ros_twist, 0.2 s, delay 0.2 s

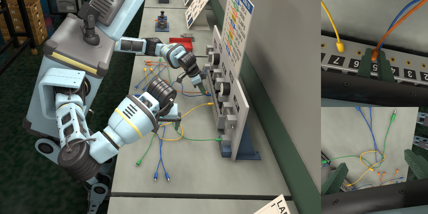R 406 -342 239, 0 34 -94, -100 1 0, 110. L 640 125 84, 49 -1 -87, 2 100 -1, 13. Base. Camera 393 -1113 912, 1 80 -60, 100 0 2

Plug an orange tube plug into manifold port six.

right_twist: {linear: {x: 0.000, y: 0.000, z: 0.000}, angular: {x: 0.00, y: 0.00, z: 0.00}}
right_gripper: {position: 0.110}
left_twist: {linear: {x: 0.003, y: -0.020, z: -0.010}, angular: {x: 0.00, y: 0.00, z: 0.00}}
left_gripper: {position: 0.000}
cmd_vel: {linear: {x: 0.000, y: 0.000}, angular: {z: 0.00}}
